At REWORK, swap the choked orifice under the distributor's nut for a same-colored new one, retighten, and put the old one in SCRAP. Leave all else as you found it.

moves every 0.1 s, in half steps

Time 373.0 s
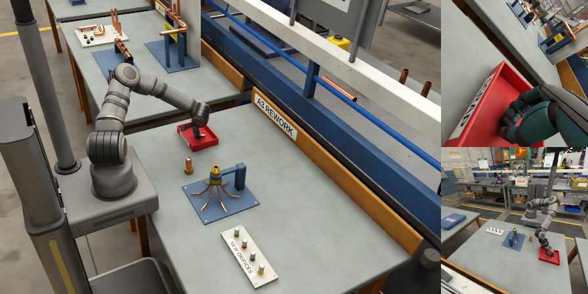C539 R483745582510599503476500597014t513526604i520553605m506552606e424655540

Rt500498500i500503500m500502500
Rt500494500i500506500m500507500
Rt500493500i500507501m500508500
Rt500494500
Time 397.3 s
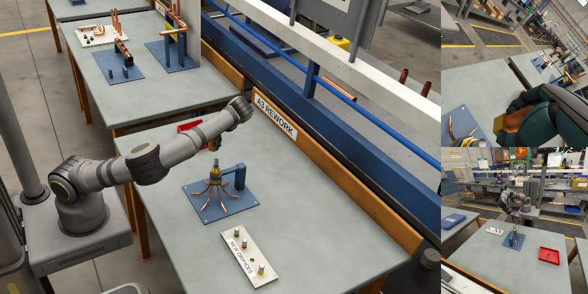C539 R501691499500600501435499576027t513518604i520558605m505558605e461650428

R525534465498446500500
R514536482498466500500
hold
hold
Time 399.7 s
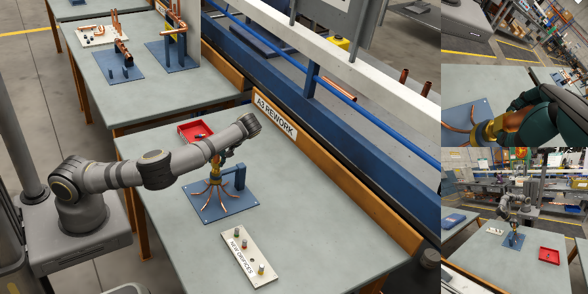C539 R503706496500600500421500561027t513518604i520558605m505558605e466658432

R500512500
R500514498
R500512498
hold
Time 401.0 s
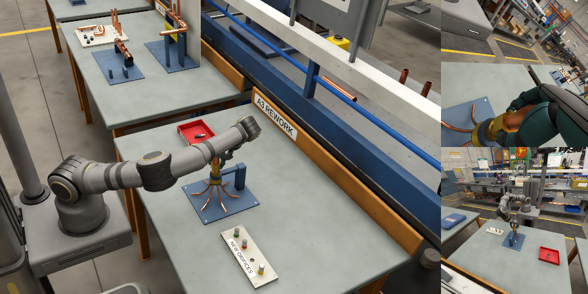C539 R503708496500600500424500565027t513519604i520558605m505558605e466659431

R502500498500572500500
R502500498500606500500
R502500498500630500500
R502500498500638500500
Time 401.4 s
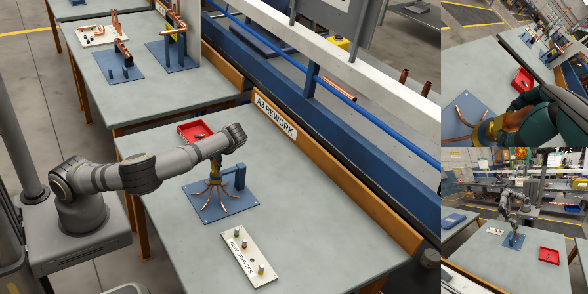C539 R503708496500600500475501597027t513519604i520558605m505558605e459651420

R502500498500640500500
R500500498500640500500
R500502498500636500500
R498504498500632500500
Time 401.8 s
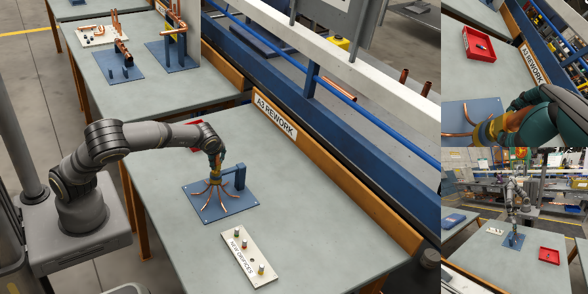C539 R503708496500600499553501584027t512519604i520558605m505559605e442629423

R500504496500616500500
R500500496500596500500m500492497
R500500496502582500500
R498500496500578500500
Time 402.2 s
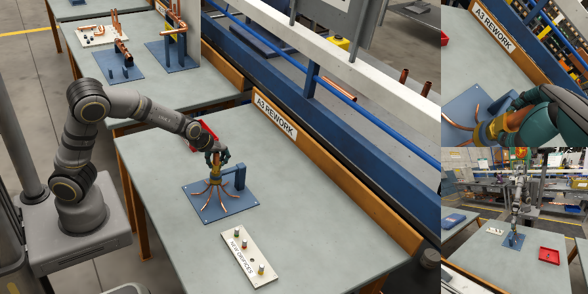C539 R503708496499600500591501542027t512519604i520558605m505559605e427618446

R498500498500586500500
R500498498498596498500e501504538
R500498498498610498500
R500498498498622498500
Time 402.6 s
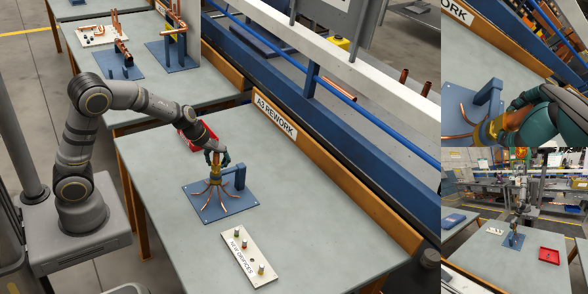C539 R503708496499600501599501485027t513519604i520559605m506559605e426618454

R500498498498634498500
R500498500498638498500
R500500500498640500500
R500500500498638500500
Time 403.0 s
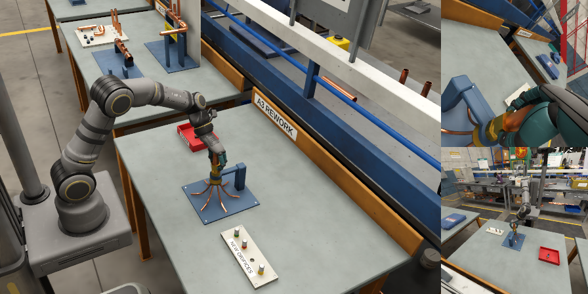C539 R503708496500600501556500417027t512519604i520558605m506559605e436625464

R500500500498638500500
R498498500498638500500
R498500500500618500500t502508499i499494499m500495499
R500500500500578500500t500501500i500499500m500499500
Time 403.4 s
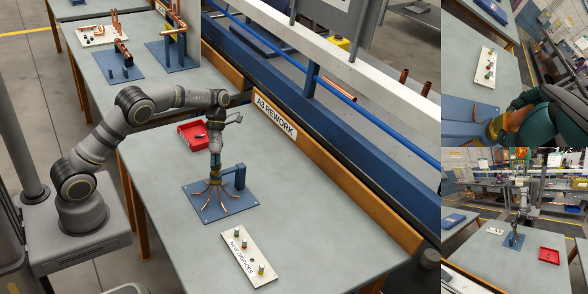C539 R503708496500600500481500402028t512519604i520559606m506559605e447638473

R500500500500536500500t500499500i500501500m500501500
R500500500500508502500t500499500i500501500m500501500
R500500500500476502500t500498500i500502500m500502500
R500500498502430500500t500497500i500502500m500502500e472456479
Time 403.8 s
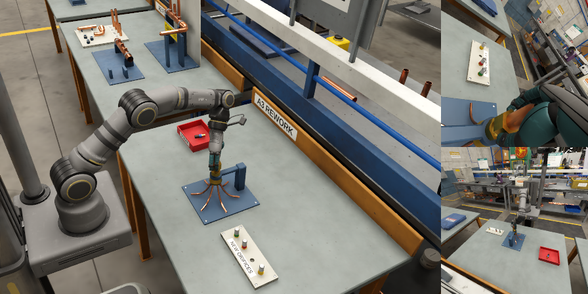C539 R503708496500600500480500402032t512517604i521561606m506562605e449641474

R502498498502390500500t500493500i500508499m500507499
R500498498502368500500t500495500i499509499m500505500
R500498500500362500500i499506499
R500498500500360498500i500501500
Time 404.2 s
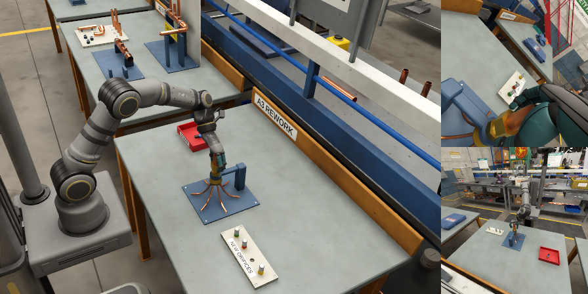C539 R503708496500600500554500416044t512512604i520569605m506567605e439629467

R500498498500360498500
R500498498500360500500t501499500
R498500498500366500500i500499500
R500500500502376502500
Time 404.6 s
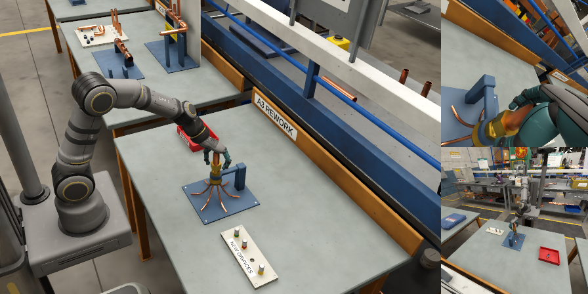C539 R503708496500600499599500483044t513511604i520568605m506567605e427619457

R498500502502386502500
R502500500502400500500e499494454
R504500500502410500500
R506500498502418500500
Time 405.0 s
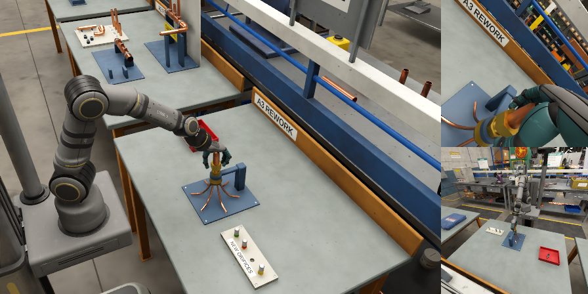C539 R503708496499600499591501542044t513511604i520568605m506567605e425617449

R504502500502414500500
R502498502502398502500
R504492504504380502500
R506488502506368502500
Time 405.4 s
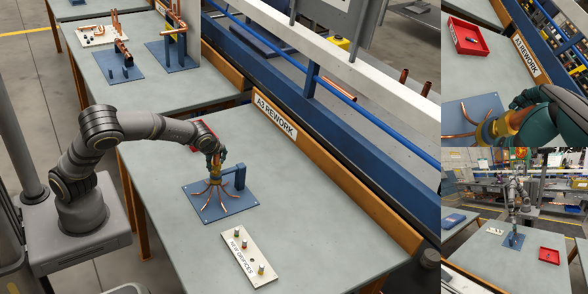C539 R503709496500600498549502587044t513511604i520568605m506567605e438625429

R506492500506362500500
R504498498504362500500
R502500500502360502500
R500502500500360502500
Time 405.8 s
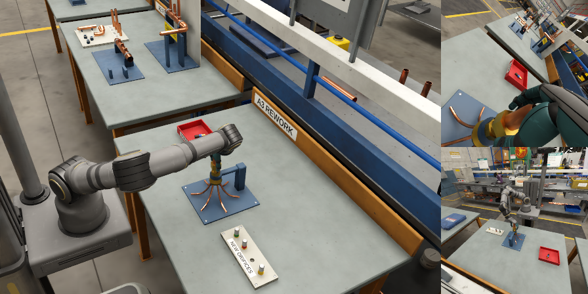C539 R503708496501600500469500595044t513511604i520568605m506567605e456647418

R500502500500360502500t500504500i500496500m500496500
R500502500500362500500t500505500i500495500m500495500
R498500500500376500500i500495500m500495500
R498500502500416500500t500504500i500495500m500495500
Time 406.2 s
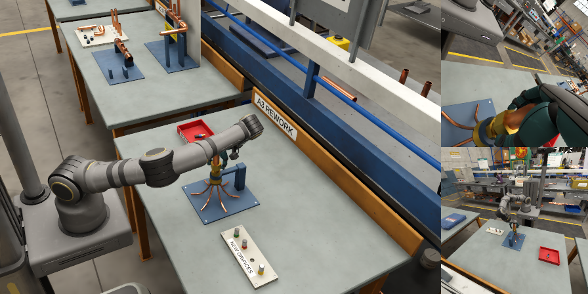C539 R503708496500600501410500544035t513515604i520563605m506562605e467659435

Rt500504500i500495500m500495500
R500498500t500504500i500496500m500495500
Rt500499500i499500500m500494500
R500498500498500500500t500504500i499498500m499498499
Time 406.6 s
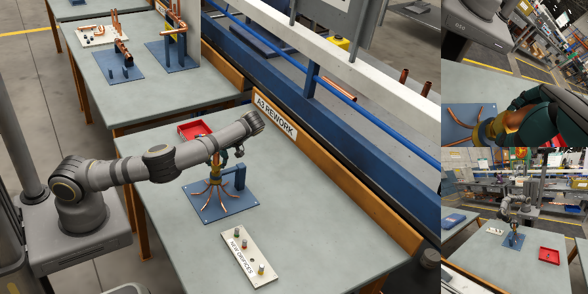C539 R503708496500600501406500535031t513516605i520561605m506558606e468661441

Rt500510498i499495499m499496498
Rt500512498m499495498
R500498500500514500500t500513498i500494499m500493498e500502484
R500498500500556500500i500493499
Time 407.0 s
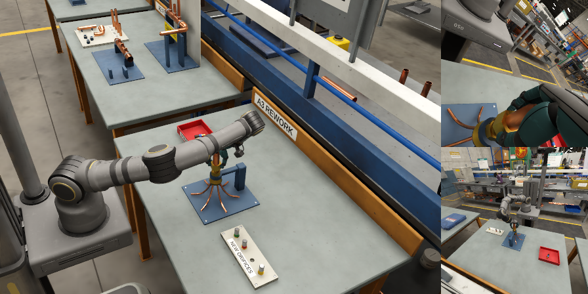C539 R503708496500600500408500539028t513518605i520559605m505558605e468661441

R500498500500600500500i499493499
R502498500500628500500t500513497
R502498500500638500500t501514496m500492497
R502498500502640500500t501516496i499492498e422420412
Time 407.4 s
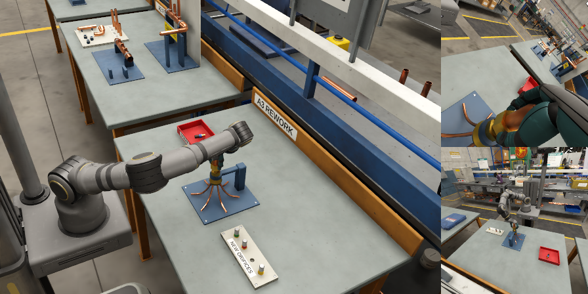C539 R503708496500600499457501591028t513518605i520559606m506558605e462653424

R500498500502642500500m500491497
R500498500502640500500
R500500500500638500500
R500502500500634500500
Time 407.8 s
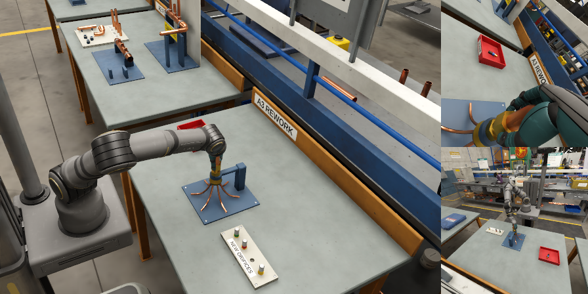C539 R503708496500600499539501592027t512519604i521558605m506558605e446634419

R500502498500628500500
R500500498500610500500
R500500498500592500500t504516496m499491497
R500498498500580500500
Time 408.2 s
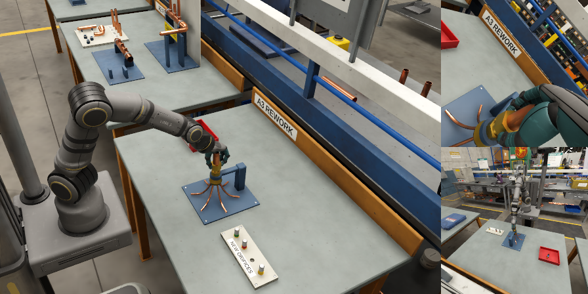C539 R503708496499600500587501550027t512519604i521558605m505558605e429619443

R500498498500578500500
R500498498498586500500
R502498500498594498500
R502498500496608498500
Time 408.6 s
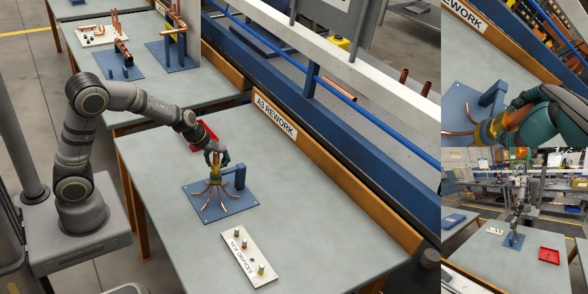C539 R503708496499600501600501500027t514519604i521559605m505558605e424618453

R502498500496622498500e543524547
R502498500496634500500
R502498500498638500500
R500498500498640500500
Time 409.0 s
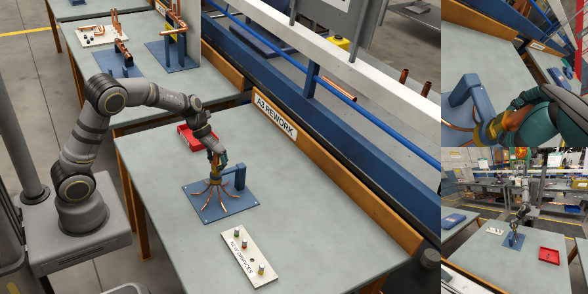C539 R503708496500600501571501429027t514519604i521558605m505558605e433623462

R500498500498640500500
R500498500498640500500
R500498500498638500500
R500498500498614502500t500508498i499496499m500496498
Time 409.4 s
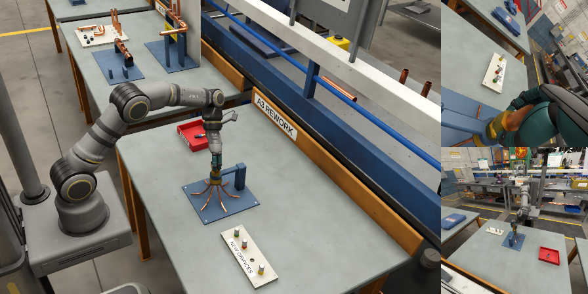C539 R503708496501600500495500400027t514519604i521558605m505558605e444635472

R500498500498574502500t500499500i500499500m500499500
Ri500501500m500501500
R498500500500506500500t501498500i500502500m500501500
R500500500500470500500t500498500i500502500m500502500e490482490
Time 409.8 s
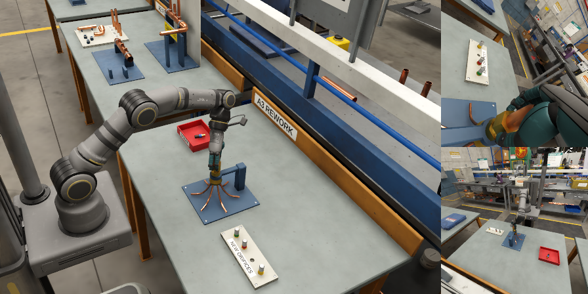C539 R503708496500600500473500404030t514517604i521560605m505560606e449641475

R500500500500426500500t500497500i500503500m500502500
R500500498502386500500t500494500i499507500m500508500
R500498498502366500500t499495500
R500498498500360500500i499504500
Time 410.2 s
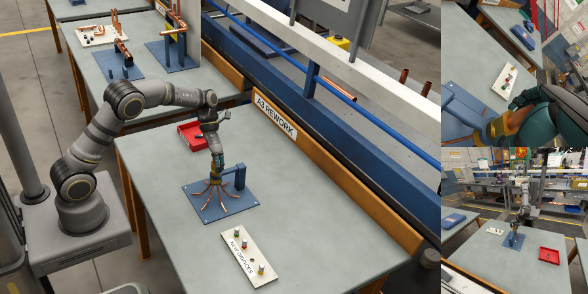C539 R503708496500600501537501407043t513512604i520567605m505567606e441631470

R500498500500362500500
R500500498500362500500
R500500500502362500500
R498500498502368500500
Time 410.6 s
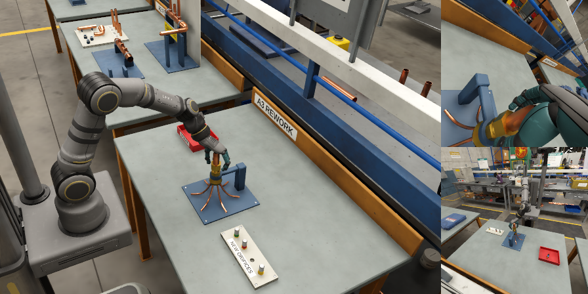C539 R503708496499600500594500466044t513511604i520567606m505568606e430621460

R498500500502380500500
R498500500502390500500
R502500500502402500500e499494454
R504500498500412500500
